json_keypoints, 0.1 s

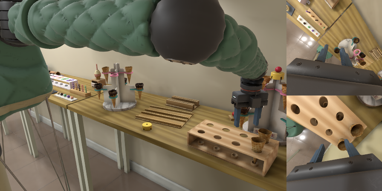R 636 -707 170, 0 0 -100, 80 -60 0, 64. L 672 410 425, -1 0 -100, 64 -77 -1, 39. Base. Camera -132 -1004 555, 63 71 -33, 74 -67 -4
{"right": {"points": [636.0, -707.8, 289.7, 603.0, -682.2, 169.7, 669.8, -732.6, 169.8]}, "left": {"points": [672.7, 409.3, 544.5, 690.6, 387.2, 424.3, 653.3, 432.4, 424.7]}, "base": [0.0, 0.0, 0.000]}

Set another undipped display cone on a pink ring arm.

{"right": {"points": [635.8, -748.2, 281.6, 604.5, -721.7, 161.4, 668.9, -775.1, 161.9]}, "left": {"points": [672.7, 409.4, 544.5, 690.6, 387.3, 424.3, 653.3, 432.5, 424.8]}}
